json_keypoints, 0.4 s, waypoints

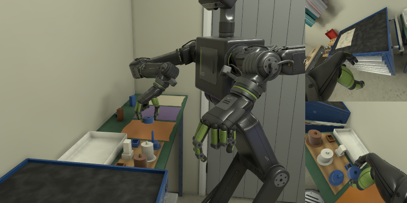R 357 -35 131, 0 0 -100, 100 -1 0, 41, tips 15 17 124, 24 73 125, 7 73 125, -10 43 56, -22 42 51. L 332 529 237, 1 0 -100, -99 -17 -1, 64, tips 15 -7 125, 24 -86 125, 6 -86 125, -10 -40 66, -22 -39 60. Base. Camera 620 1065 532, -24 -93 -28, -97 26 -2
{"right": {"points": [357.3, -35.6, 251.2, 326.4, -35.2, 131.3, 387.3, -35.7, 131.1], "thumb": [15.0, 17.1, 124.2], "index": [23.6, 73.1, 125.5], "middle": [6.6, 72.9, 125.3], "ring": [-9.8, 42.5, 56.0], "little": [-21.9, 41.6, 50.8]}, "left": {"points": [330.8, 529.3, 356.8, 290.1, 522.4, 236.5, 373.1, 536.5, 237.0], "thumb": [14.8, -6.8, 124.6], "index": [23.8, -86.1, 125.4], "middle": [6.0, -85.9, 125.0], "ring": [-10.2, -40.0, 65.8], "little": [-21.5, -38.7, 59.7]}, "base": [0.0, 0.0, 0.000]}

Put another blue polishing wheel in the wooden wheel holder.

{"right": {"points": [347.6, -10.5, 237.3, 324.0, -9.9, 117.4, 370.0, -10.2, 117.2], "thumb": [16.0, 30.3, 122.4], "index": [22.7, 66.5, 124.4], "middle": [6.5, 65.4, 123.2], "ring": [-9.9, 42.7, 55.8], "little": [-21.1, 40.8, 51.4]}, "left": {"points": [330.7, 528.8, 356.9, 290.0, 522.1, 236.6, 373.1, 536.2, 237.2], "thumb": [14.8, -6.9, 124.6], "index": [23.8, -86.2, 125.4], "middle": [5.9, -86.0, 125.0], "ring": [-10.3, -40.0, 65.5], "little": [-21.2, -38.8, 59.7]}, "base": [-0.1, -0.1, 0.000]}
